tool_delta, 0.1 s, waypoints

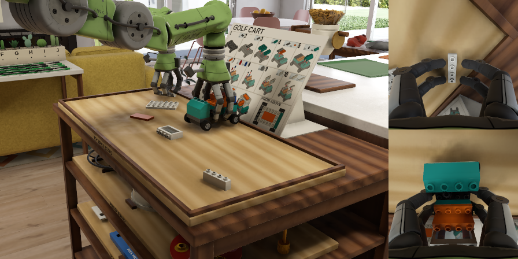R 54 349 1127, 0 100 0, -57 0 82, 57, tips 19 -37 146, 18 36 146, -18 36 146, -18 -37 146. L -89 384 1438, 1 100 0, 45 -1 89, 26, tips 18 21 131, 18 -21 130, -18 -21 131, -18 21 131. Base. Camera 404, 0 34 94, 100 -1 0

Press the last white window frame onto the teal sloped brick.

R521517503500500505486t500532490i500453480m500453480r500546481 L501499503501501500499t500501499i500500500m500500500r500510504 B500500500
